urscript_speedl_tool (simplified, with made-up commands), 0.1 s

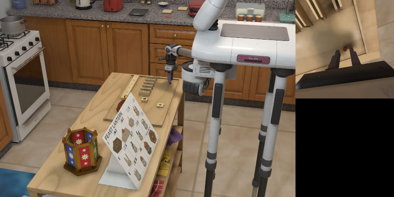R 137 1140 2282, -1 100 -1, 39 1 92, 30. Base. Camera 1181, -1 49 87, 100 2 0

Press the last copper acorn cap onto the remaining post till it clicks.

speedl(in_tool([-0.001, -0.006, 0.031, 0.00, 0.00, 0.00]), a=5)
rq_move(186)
set_base([0.000, 0.000, 0.00])
